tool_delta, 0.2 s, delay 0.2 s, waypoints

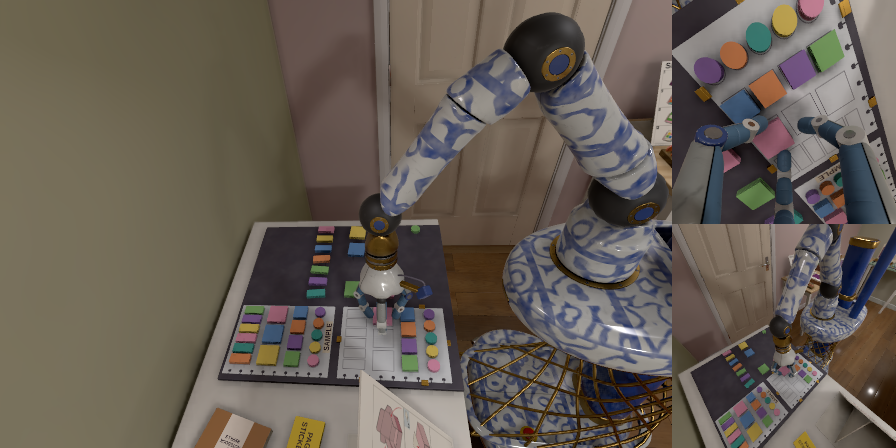R 24 686 445, -2 98 -19, -92 -10 -39, 42, tips 0 -30 147, 23 13 146, -27 16 146. Base. Camera 715, -7 68 73, 99 11 0

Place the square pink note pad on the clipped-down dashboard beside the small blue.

R500500503500500500503t500498500i502501500m498501500 B500500500
